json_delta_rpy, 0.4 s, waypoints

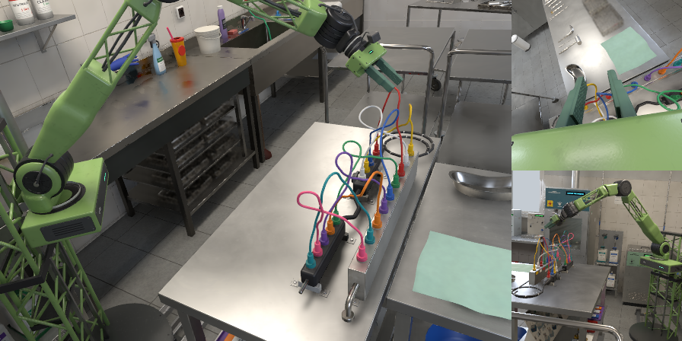R 1085 -253 400, 48 -64 -60, -84 -54 -10, 36. Base. Camera 512 -1182 829, 14 84 -53, 96 -24 -12

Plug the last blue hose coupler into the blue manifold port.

{"arm": {"position": {"x": -49.4, "y": 46.0, "z": 32.0}, "rotation": {"roll": 0.1, "pitch": 0.3, "yaw": 0.1}}, "base": {"forward": -0.2, "left": 0.0, "turn_left": 0.0}}
